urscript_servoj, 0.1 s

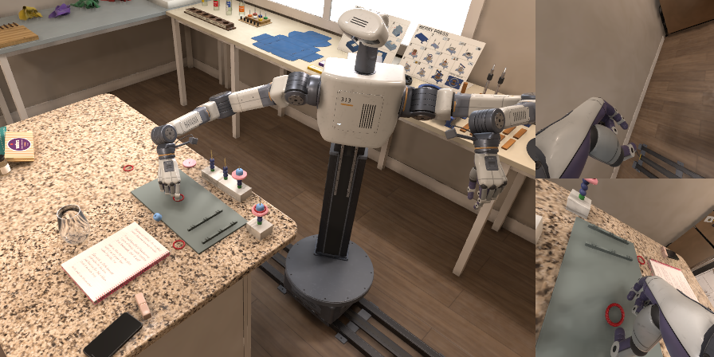R joints -27 62 37 84 93 -70 -53, 396 -606 30, 0 0 -100, 89 45 0, 33, tips 16 14 108, 16 79 110, 6 43 74, -10 40 66, -21 39 59. L joints 137 75 -118 121 -103 80 -120, 490 350 281, 0 0 -100, -97 -25 0, 14, tips 15 -26 125, 15 -67 125, 6 -43 74, -10 -40 66, -21 -39 60. Torso joints 763. Base. Camera 1521 -50 1072, -77 -15 -62, -21 98 3
servoj([-0.4686, 1.0880, 0.6445, 1.4693, 1.6314, -1.2190, -0.9195]) # right
rq_move(168) # right
set_thumb([0.016, 0.014, 0.108]) # right
set_index([0.016, 0.079, 0.110]) # right
set_middle([0.006, 0.043, 0.074]) # right
set_ring([-0.010, 0.040, 0.066]) # right
set_little([-0.021, 0.039, 0.059]) # right
servoj([2.3859, 1.3051, -2.0606, 2.1158, -1.7952, 1.3936, -2.0932]) # left
rq_move(217) # left
set_thumb([0.015, -0.026, 0.125]) # left
set_index([0.015, -0.067, 0.125]) # left
set_middle([0.006, -0.043, 0.074]) # left
set_ring([-0.010, -0.040, 0.066]) # left
set_little([-0.021, -0.039, 0.060]) # left
set_torso([0.763])
set_base([0.000, 0.000, 0.0000])

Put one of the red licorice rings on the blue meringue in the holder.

servoj([-0.4673, 1.0649, 0.6217, 1.4706, 1.6196, -1.1973, -0.9334]) # right
rq_move(167) # right
set_thumb([0.016, 0.013, 0.108]) # right
set_index([0.016, 0.080, 0.110]) # right
rq_move(218) # left
set_middle([0.006, -0.044, 0.074]) # left
set_little([-0.021, -0.040, 0.059]) # left
set_base([0.000, 0.000, -0.0001])
